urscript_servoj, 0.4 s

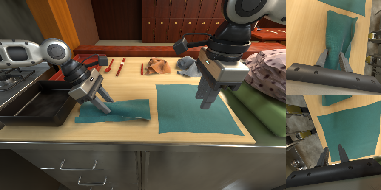R joints 124 45 -105 117 115 -88 -20, 364 -160 100, 0 0 -100, 100 -3 0, 30. L joints 109 50 -111 108 119 -60 -44, 424 121 19, -2 -47 -88, -100 3 0, 38. Torso joints 375. Base. Head 0 40. Camera 125 0 316, 77 0 -64, 0 -100 0
servoj([2.1701, 0.7892, -1.8382, 2.0361, 2.0114, -1.5430, -0.3567]) # right
rq_move(186) # right
servoj([1.8991, 0.8765, -1.9301, 1.8786, 2.0774, -1.0396, -0.7634]) # left
rq_move(168) # left
set_torso([0.375])
set_base([0.000, 0.000, 0.0000])
set_head([-0.0005, 0.6965])

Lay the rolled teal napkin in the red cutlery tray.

servoj([1.9374, 0.8783, -1.8857, 1.8582, 2.1161, -1.1085, -0.7611]) # left
rq_move(177) # left
set_base([0.000, 0.000, 0.0001])
